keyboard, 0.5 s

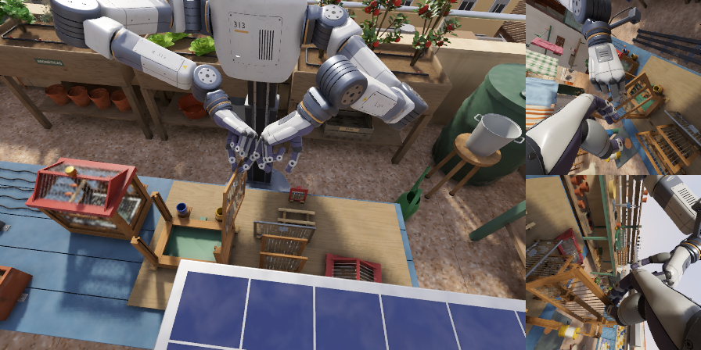R -45 514 397, -10 63 -77, 96 -13 -23, 1, tips 14 37 124, 25 52 126, 6 55 125, -10 43 56, -22 42 51. L 49 470 368, 0 92 -39, 98 -7 -17, 31, tips 15 -24 124, 24 -70 125, 6 -70 125, -10 -40 66, -21 -39 60. Base. Camera 923, 2 81 59, 100 -3 0

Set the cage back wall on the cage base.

R> a42 r14 s19 k1 e19 l9 x1 L> d17 f101 w27 k14 e17 l19
